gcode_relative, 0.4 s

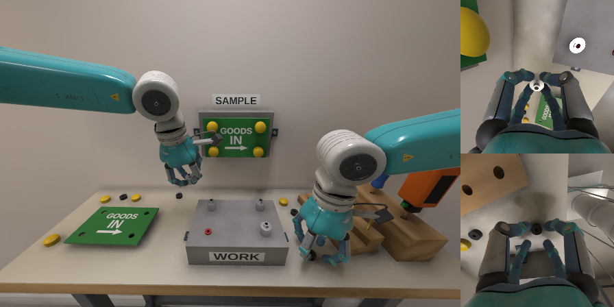R 378 -177 32, 0 -1 -100, -56 83 0, 34, tips 0 -23 123, 23 0 123, 0 24 123, -24 0 123. L 504 106 120, 27 -8 -96, -60 -79 -10, 16, tips 0 14 122, 15 0 122, 0 -15 122, -14 0 122. Base. Head 0 25. Camera 168 0 347, 91 0 -42, 0 -100 0

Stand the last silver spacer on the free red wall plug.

T1 G91 G1 X0.0 Y0.0 Z0.0 A0.0 B0.0 C0.0 S33.9
T2 G91 G1 X-62.5 Y-32.3 Z12.9 A0.2 B5.8 C-3.8 S1.1
